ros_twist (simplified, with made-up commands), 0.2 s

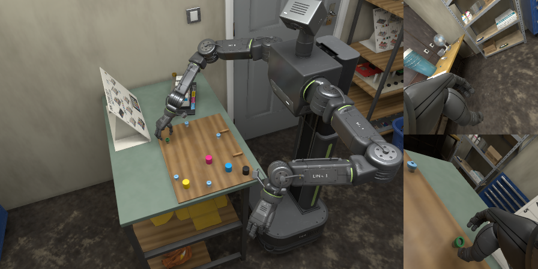R 631 -221 64, 0 0 -100, 97 26 0, 43, tips 12 11 105, 20 67 105, 6 67 105, -9 34 56, -18 33 50. L 472 488 230, 0 0 -100, -82 -57 0, 39, tips 13 -13 105, 20 -65 106, 6 -65 105, -9 -34 56, -18 -33 50. Base. Camera 733 930 1127, -18 -70 -69, -95 31 -7

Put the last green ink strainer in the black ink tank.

right_twist: {linear: {x: -0.010, y: -0.002, z: -0.039}, angular: {x: 0.00, y: 0.00, z: 0.00}}
right_gripper: {position: 0.037}
right_thumb: {thumb_x: -0.001, thumb_y: 0.023, thumb_z: 0.000}
right_index: {index_x: 0.000, index_y: -0.026, index_z: 0.000}
right_middle: {middle_x: 0.000, middle_y: -0.026, middle_z: 0.000}
right_ring: {ring_x: 0.000, ring_y: 0.000, ring_z: 0.000}
right_little: {little_x: 0.000, little_y: 0.000, little_z: 0.000}
left_twist: {linear: {x: 0.000, y: 0.000, z: 0.000}, angular: {x: 0.00, y: 0.00, z: 0.00}}
left_gripper: {position: 0.039}
left_thumb: {thumb_x: 0.000, thumb_y: 0.000, thumb_z: 0.000}
left_index: {index_x: 0.000, index_y: 0.000, index_z: 0.000}
left_middle: {middle_x: 0.000, middle_y: 0.000, middle_z: 0.000}
left_ring: {ring_x: 0.000, ring_y: 0.000, ring_z: 0.000}
left_little: {little_x: 0.000, little_y: 0.000, little_z: 0.000}
cmd_vel: {linear: {x: 0.000, y: 0.000}, angular: {z: 0.00}}
